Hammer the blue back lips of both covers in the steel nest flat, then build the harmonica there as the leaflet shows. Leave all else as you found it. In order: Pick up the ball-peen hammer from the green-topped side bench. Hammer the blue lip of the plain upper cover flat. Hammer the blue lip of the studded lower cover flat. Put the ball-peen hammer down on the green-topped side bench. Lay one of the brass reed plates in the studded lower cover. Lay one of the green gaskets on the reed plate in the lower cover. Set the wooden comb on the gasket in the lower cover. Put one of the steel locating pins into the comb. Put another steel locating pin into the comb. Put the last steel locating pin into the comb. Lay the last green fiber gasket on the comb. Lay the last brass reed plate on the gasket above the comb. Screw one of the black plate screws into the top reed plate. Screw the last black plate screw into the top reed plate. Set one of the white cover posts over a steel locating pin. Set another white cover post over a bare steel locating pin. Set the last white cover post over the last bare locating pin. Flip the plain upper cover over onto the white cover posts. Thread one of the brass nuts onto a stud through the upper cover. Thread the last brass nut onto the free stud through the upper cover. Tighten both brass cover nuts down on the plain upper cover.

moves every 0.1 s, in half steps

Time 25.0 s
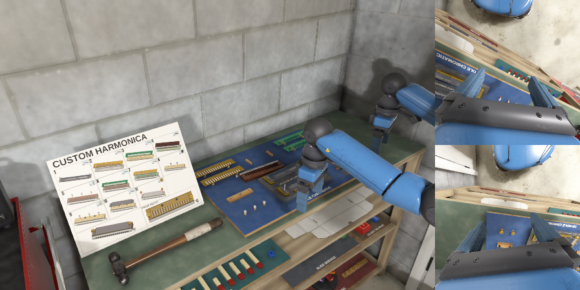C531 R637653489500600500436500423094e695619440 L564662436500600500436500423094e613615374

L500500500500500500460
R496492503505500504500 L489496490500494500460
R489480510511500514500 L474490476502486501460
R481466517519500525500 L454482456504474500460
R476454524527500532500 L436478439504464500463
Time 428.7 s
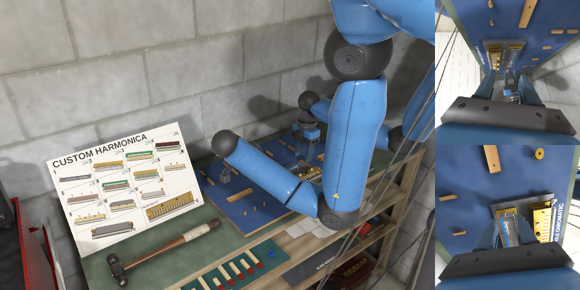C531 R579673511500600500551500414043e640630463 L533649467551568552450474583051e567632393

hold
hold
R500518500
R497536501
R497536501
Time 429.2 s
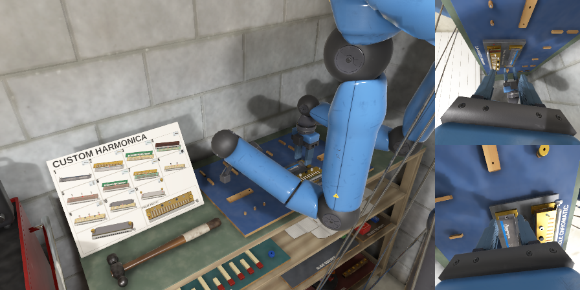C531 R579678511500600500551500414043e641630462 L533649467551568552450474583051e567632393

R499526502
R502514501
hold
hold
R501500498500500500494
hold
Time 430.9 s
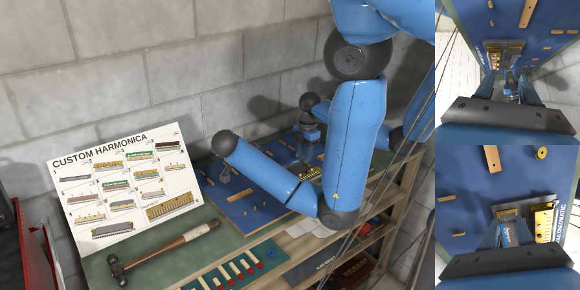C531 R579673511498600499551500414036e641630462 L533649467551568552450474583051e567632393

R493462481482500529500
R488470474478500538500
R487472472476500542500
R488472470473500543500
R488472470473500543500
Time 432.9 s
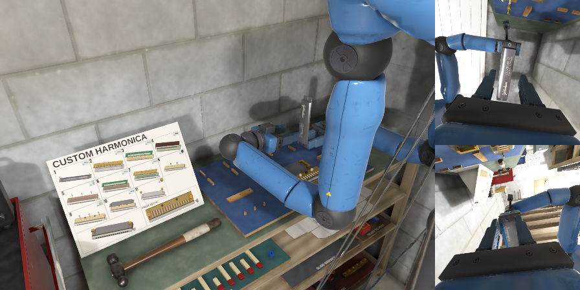C531 R570641487414500449551501414036e658632446 L559626480585510552448497585051e565632393

L519478511504502482500
L513486506503502488500
L507494503
L502498501501500498500
hold
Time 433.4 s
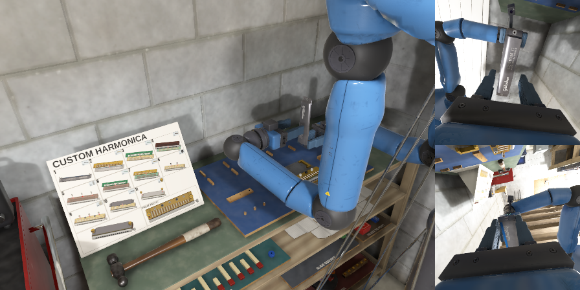C531 R570642487414500449551501414036e658632446 L562623482586500551449500586051e565632393

hold
hold
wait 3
L516500508
L533502515
L536502517
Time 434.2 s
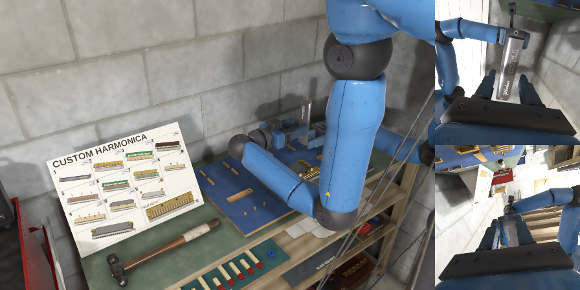C531 R570642487414500449551501414036e658632446 L565623484586500551449500586051e565632392

L530500516
L523500513
L517500510
L511500505
hold
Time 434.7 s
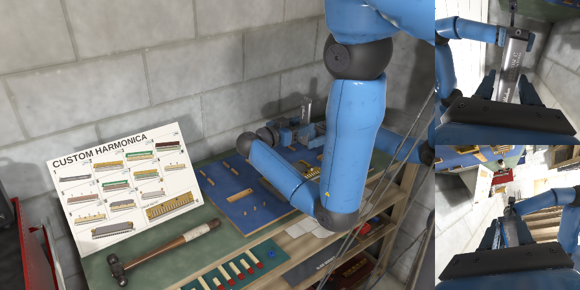C531 R570642487414500449551501414036e658632446 L571623487586500551449500586051e566632391

L500500500
L500500500500500500495
hold
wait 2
L500500500500500500495
hold
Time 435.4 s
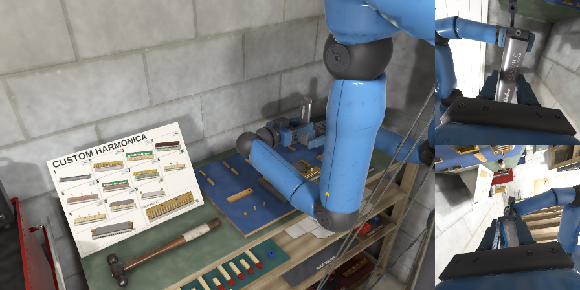C531 R570642487414500449551501414036e658632446 L571623487586500551449500586041e566632391

L500498500500498500495
hold
L500500500500500500495
hold
L501500498500500500495
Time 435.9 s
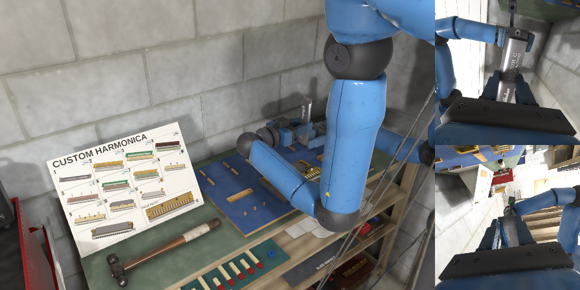C531 R570642487414500449551501414036e658632446 L571623487586500552448500586035e566632391

hold
R500500500498500499500
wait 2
R499500502500500500512 L500498500
hold
R500500500
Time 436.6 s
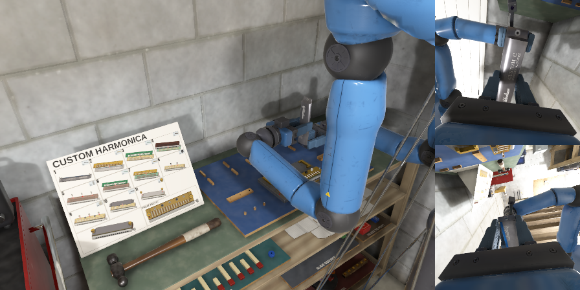C531 R570642487414500448552501414036e658632447 L571623487585501552448500585035e566632391

hold
hold
hold
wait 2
R526500515
R553502529503500495494
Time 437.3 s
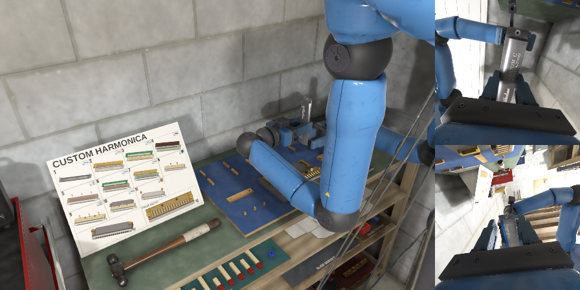C531 R574642489414500449551500414048e658632447 L571623487586500552448500586035e566632391

R558512532512500479500
R556524531522500462500 L501502498499500502500
R557534529531500448500 L502514496492500512500
R560542528538500438500 L505526494486500524500
R562542529540500433494 L507538490479502534500
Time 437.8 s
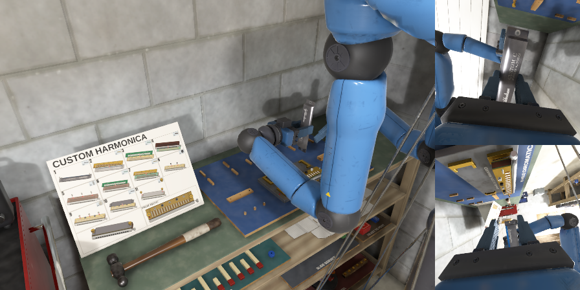C531 R590650497425549456551501414036e657632447 L572627486585515551449500586035e566632391

R564540533542500434500 L507546486476502542500
R565538535547502438494 L507546486474500545500
R567536536550504440500 L507546486472500544500
R570534535548504436494 L505546485472500544500
R570530535541500436500 L501546485474500545500
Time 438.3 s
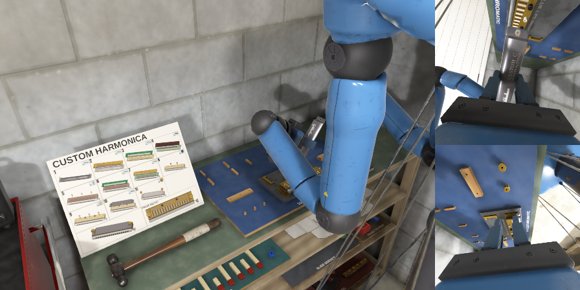C531 R607660505463592486551507414024e658632444 L574639482571556542449500586035e566632390

R561528531534486441500 L501546485475500544500
R545528521527468451500 L501544485473500543500
R522526510516448470500 L499542484472500544500
R503524499502432486500 L500542482474500545500
R494524495498424495500 L500542482474500545500
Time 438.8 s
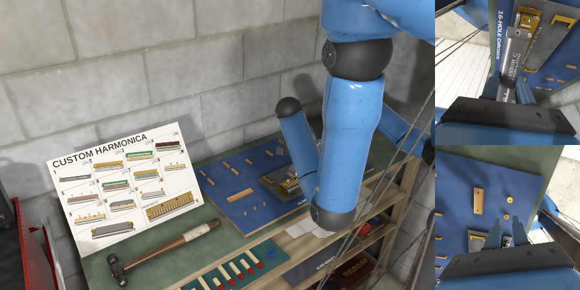C531 R616668510500600501585501447024e659632445 L574653477536591521449500586035e564632392

R492524494498422499500 L499542484474500545500
R492522494498424499500 L505550489476500542500
R492522494500426500500 L512558499480500537500
R491522496500430500500 L512550503485500528500
R494520495500438500500 L511536505488500516500
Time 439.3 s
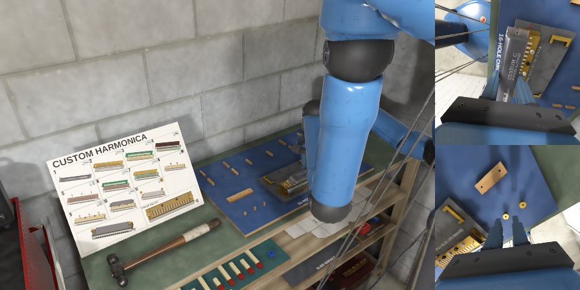C531 R614674508500600500600500508024e660632445 L576666476504600503449499586035e564632399

R495512497500454500500 L507522503494500508500
R496508498500468500500 L504512502498500504500
R499504497500484500500 L502504501499500502500
hold
hold
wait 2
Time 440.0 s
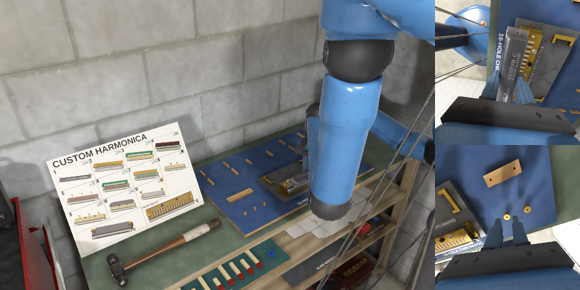C531 R613676508500600500594500534024e660631445 L577669477499600500449500586035e564632401

hold
hold
L488506516
L478514532
L478518536
R499500502 L484518530
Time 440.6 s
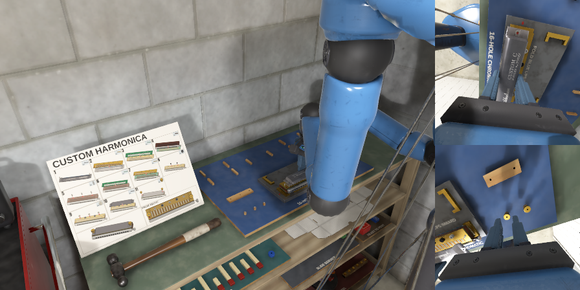C531 R613676508500600500594500534024e660631445 L574671481500600500449500586035e564631405

L491514515
L496512503
L501510498
L501508498
L500508500
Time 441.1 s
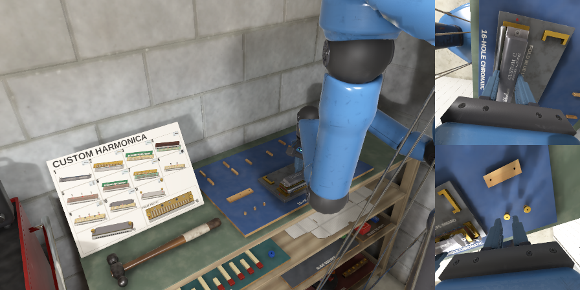C531 R613676508500600500594500534024e660631445 L572675484499600500449500586035e564631406

L500508500
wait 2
L500500500
L500498500
hold
L499498502
L499498502500498500505
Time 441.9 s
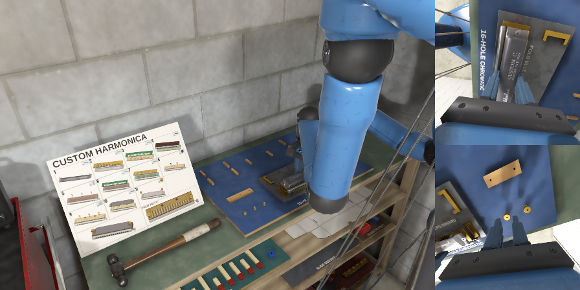C531 R613676508500600500594500534024e660632445 L572676484499600500449500586035e564631406

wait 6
L501500498500502500500
hold
hold
hold
L500500500
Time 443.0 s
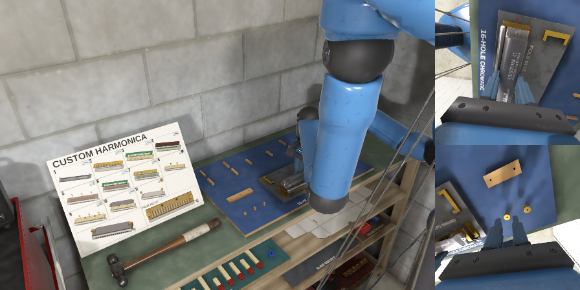C531 R613676508500600500594500534024e660631445 L572676484499600500449500586035e564631406

L500502500
hold
L500502500
hold
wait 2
L500500500500500500500
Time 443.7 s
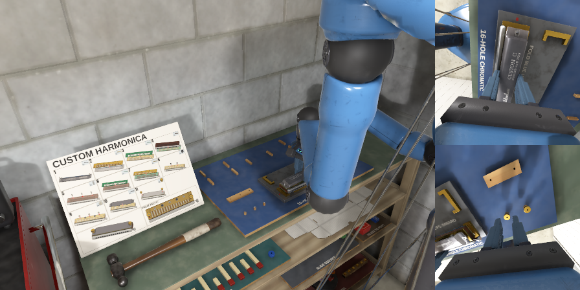C531 R613676508500600500594500534024e660631445 L572676484499600500449500586035e564631406

L500500500499500502500
hold
L500500500499500502512
hold
hold
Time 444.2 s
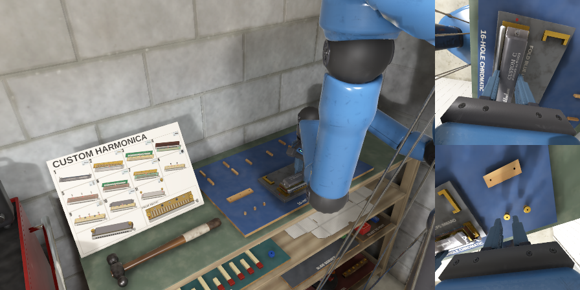C531 R613676508500600500594500534024e660631445 L572676484498600499449500586035e564631406

hold
hold
hold
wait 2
R499514502
R496530503
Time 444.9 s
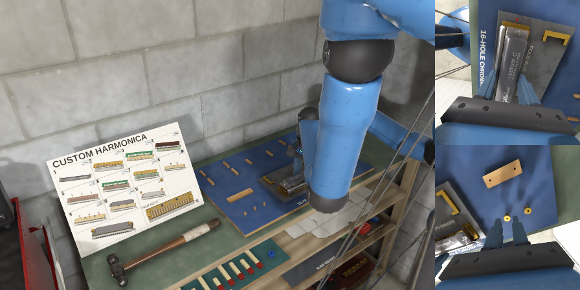C531 R613677508500600500594500534024e660631445 L572676484498600499449500586047e564631406

R498532504
R499524502
R500512500
hold
R501500498
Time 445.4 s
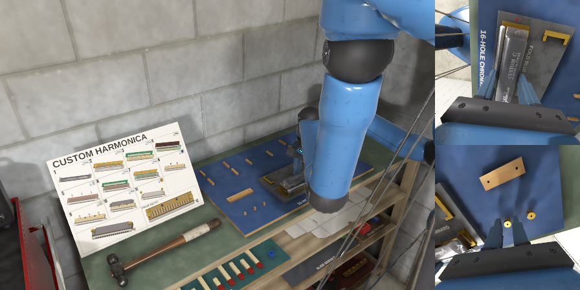C531 R613683509500600500594500534024e660631445 L572676484498600499449500586047e565631406

R501500498502498501495
hold
R500500500500500500500
hold
R500500500500500500495
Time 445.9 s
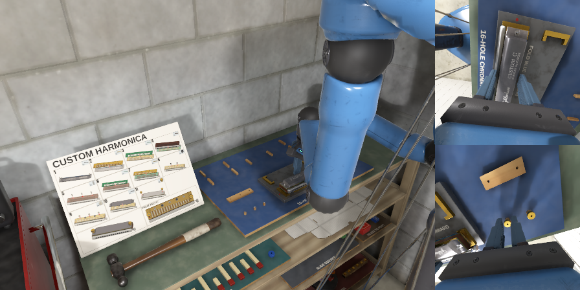C531 R613683508500600500594500534015e660631444 L572676484498600499449500586047e565631406

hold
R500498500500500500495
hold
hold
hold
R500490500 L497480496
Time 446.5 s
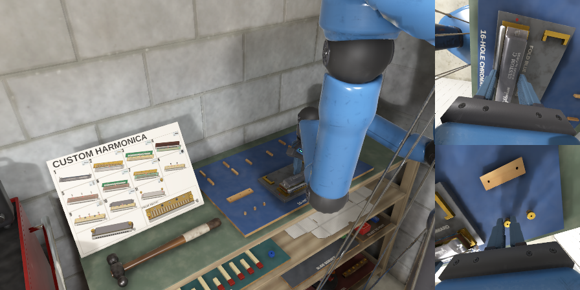C531 R613683509500600501594500534015e660631444 L572676484498600499449500586047e564631406

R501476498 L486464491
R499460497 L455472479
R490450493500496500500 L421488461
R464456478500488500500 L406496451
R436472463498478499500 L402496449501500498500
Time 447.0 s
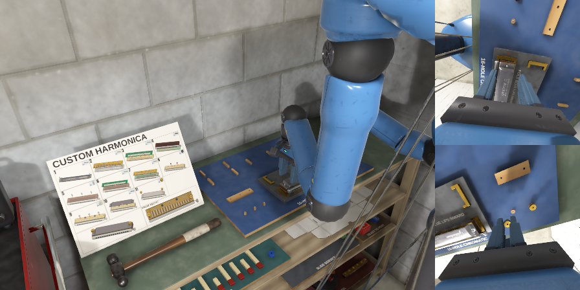C531 R607672505500600501592500540015e659632446 L555670475499600499449500586047e563632400

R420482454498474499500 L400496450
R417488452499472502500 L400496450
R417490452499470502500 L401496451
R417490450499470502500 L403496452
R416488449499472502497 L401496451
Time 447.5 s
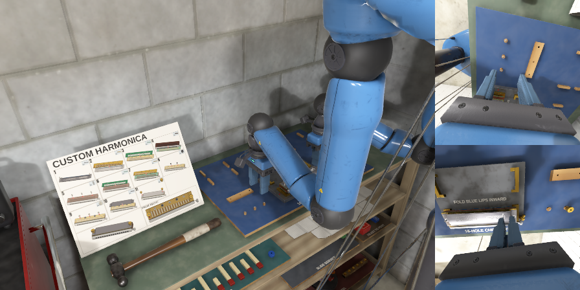C531 R587669493500600501579500562010e652632452 L530669463500600500449500586047e564632394

R441492466498480499500 L432498466
L473500487
R498500499 L496500498
hold
R504500500499502502509 L502498501500500500500
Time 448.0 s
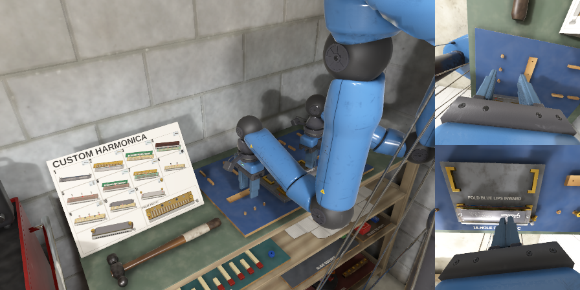C531 R579668488500600500573500568005e648631454 L521669458499600500449500586047e564632394

R513500501497510505500
R522502504496520514500
R532506506493528519500
R541506506492534523500
R543504507491536524500
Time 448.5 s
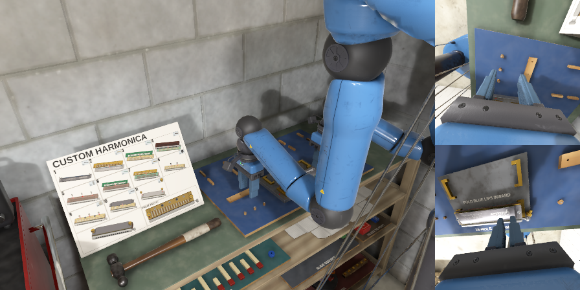C531 R587669490484599496586516548014e658632449 L521669458500600500449500586047e564632394

R542506509491536524500
R542506509491536524500
R540504508491536524500
R540504510491536524500
R540504510492534523500
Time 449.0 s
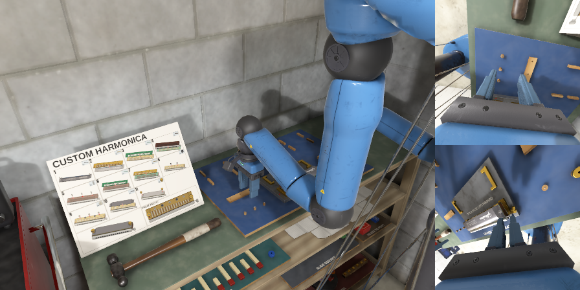C531 R599670493459591496590541514014e670629433 L521669458500600500449500586047e564632394

R532504508494526517500
R520502505495518511500
R512502503497510505500
R505502503499504502500
R502500501
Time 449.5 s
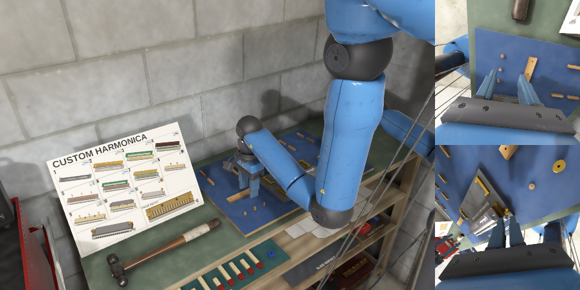C531 R603671494452588499588548502014e670627425 L521669458499600500449500586047e564632394

hold
hold
hold
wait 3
R494512513500502500500
R489524524
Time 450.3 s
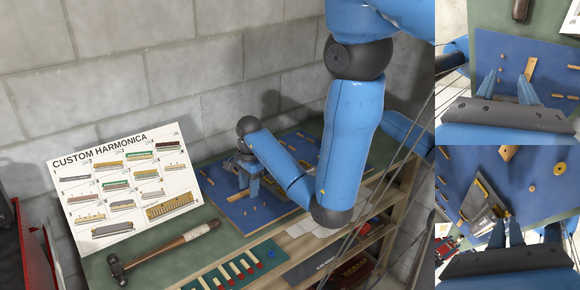C531 R602673496452588499588548501014e669627426 L521669458499600500449500586047e564632394

R485526526
R486524524500502500500
R488522516
R488520506
R491516500
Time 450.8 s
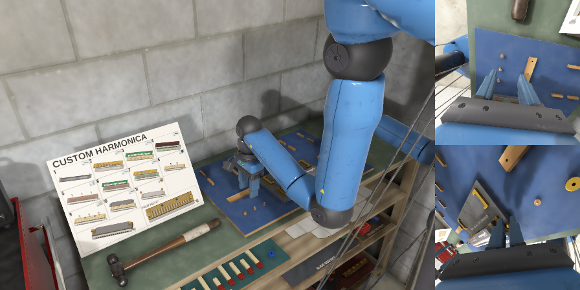C531 R599679500452588499588548500014e667629431 L521669459499600500449500586047e564632394

R494512499
R494512499
R494510499
hold
R500502500
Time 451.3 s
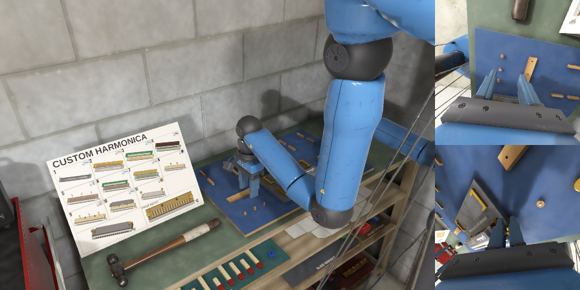C531 R597682500452588499588548500014e667629432 L521669459499600500449500586047e564632394

R500500500502500501497
hold
hold
hold
R500500500498500499497
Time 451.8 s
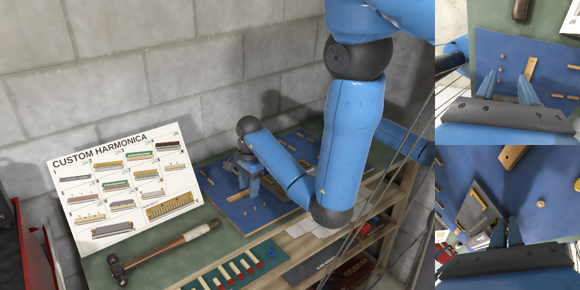C531 R597681500452588500588548501008e667629431 L521669458499600500449500586047e564632394

hold
hold
hold
R500500500502500501497
hold
R500500500500500500500
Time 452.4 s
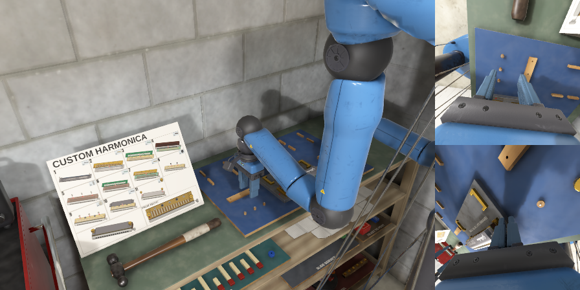C531 R597681500452588500588548501008e667629432 L521669458499600500449500586047e564632394

hold
hold
R504494506
R506486510
R509472509
